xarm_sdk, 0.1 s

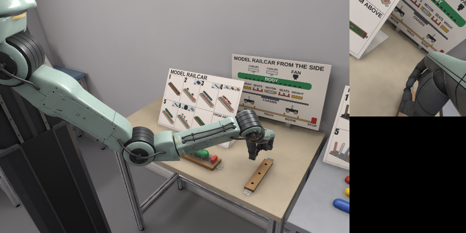R 462 568 54, 0 4 -100, -4 100 4, 2, tips 22 40 128, 25 68 130, 8 54 76, -14 52 67. Base. Camera 807 -178 723, -62 60 -51, 74 67 -12
arm.set_servo_cartesian([461.8, 567.8, 54.3, 177.5, 0.1, -177.5])
arm.set_gripper_position(14)
arm.move_thumb(22.0, 40.1, 128.5)
arm.move_index(24.7, 68.2, 130.4)
arm.move_middle(8.4, 53.9, 75.9)
arm.move_ring(-13.7, 52.1, 67.2)
base.move(0.0, 0.0, 0.0)

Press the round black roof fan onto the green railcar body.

arm.set_servo_cartesian([425.0, 551.0, 69.1, 177.7, -0.3, -177.4])
arm.set_gripper_position(0)
arm.move_thumb(23.2, 44.4, 126.2)
arm.move_index(25.5, 63.3, 127.9)
arm.move_middle(8.4, 54.0, 75.8)
arm.move_ring(-13.7, 52.1, 67.3)
base.move(0.1, 0.0, 0.0)
